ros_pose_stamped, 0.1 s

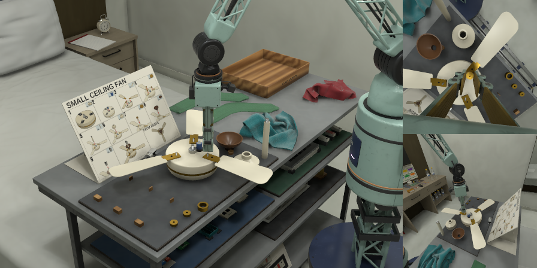R 679 189 942, -1 0 -100, 0 100 0, 23. Base. Camera 627 1719 1885, 4 -86 -51, -100 -5 0
pose: {position: {x: 0.6787, y: 0.1895, z: 0.9420}, orientation: {x: -0.001, y: -1.000, z: 0.000, w: 0.004}}
gripper: {position: 0.0234}
base: {forward: 0.0000, left: 0.0000, turn_left: 0.000}

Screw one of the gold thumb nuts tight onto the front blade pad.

pose: {position: {x: 0.6798, y: 0.1866, z: 0.9351}, orientation: {x: 0.019, y: -1.000, z: 0.003, w: 0.003}}
gripper: {position: 0.0097}
base: {forward: 0.0000, left: 0.0001, turn_left: 0.000}
